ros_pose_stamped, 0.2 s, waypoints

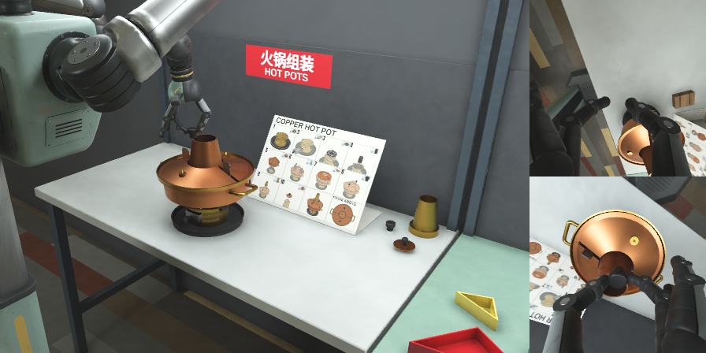R 471 -40 324, 16 -1 -99, -56 82 -9, 23, tips 0 -21 144, 23 81 144, 0 20 146, -23 78 145. L 461 329 324, 1 0 -100, 96 -29 1, 21, tips 0 20 145, 23 -102 129, 0 -19 146, -23 -103 129. Base. Camera -436 -990 748, 73 56 -40, 61 -79 1
right_pose: {position: {x: 0.4712, y: -0.0396, z: 0.3238}, orientation: {x: -0.295, y: 0.952, z: -0.026, w: 0.075}}
right_gripper: {position: 0.0231}
right_thumb: {thumb_x: 0.0000, thumb_y: -0.0205, thumb_z: 0.1438}
right_index: {index_x: 0.0230, index_y: 0.0811, index_z: 0.1442}
right_middle: {middle_x: 0.0000, middle_y: 0.0203, middle_z: 0.1464}
right_ring: {ring_x: -0.0230, ring_y: 0.0776, ring_z: 0.1449}
left_pose: {position: {x: 0.4611, y: 0.3293, z: 0.3236}, orientation: {x: 0.803, y: 0.595, z: 0.002, w: 0.004}}
left_gripper: {position: 0.0214}
left_thumb: {thumb_x: 0.0000, thumb_y: 0.0204, thumb_z: 0.1453}
left_index: {index_x: 0.0230, index_y: -0.1025, index_z: 0.1290}
left_middle: {middle_x: 0.0000, middle_y: -0.0187, middle_z: 0.1464}
left_ring: {ring_x: -0.0230, ring_y: -0.1026, ring_z: 0.1293}
base: {forward: 0.0000, left: 0.0000, turn_left: 0.000}

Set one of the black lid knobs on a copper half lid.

right_pose: {position: {x: 0.4496, y: -0.0299, z: 0.2994}, orientation: {x: -0.409, y: 0.909, z: -0.018, w: 0.083}}
right_gripper: {position: 0.0082}
right_thumb: {thumb_x: 0.0000, thumb_y: -0.0093, thumb_z: 0.1394}
right_index: {index_x: 0.0230, index_y: 0.0814, index_z: 0.1441}
right_middle: {middle_x: 0.0000, middle_y: 0.0019, middle_z: 0.1392}
right_ring: {ring_x: -0.0230, ring_y: 0.0785, ring_z: 0.1446}
left_pose: {position: {x: 0.4611, y: 0.3290, z: 0.3239}, orientation: {x: 0.803, y: 0.595, z: 0.002, w: 0.004}}
left_gripper: {position: 0.0217}
left_thumb: {thumb_x: 0.0000, thumb_y: 0.0203, thumb_z: 0.1454}
left_index: {index_x: 0.0230, index_y: -0.1023, index_z: 0.1292}
left_middle: {middle_x: 0.0000, middle_y: -0.0190, middle_z: 0.1458}
left_ring: {ring_x: -0.0230, ring_y: -0.1025, ring_z: 0.1294}
base: {forward: 0.0001, left: 0.0000, turn_left: 0.000}
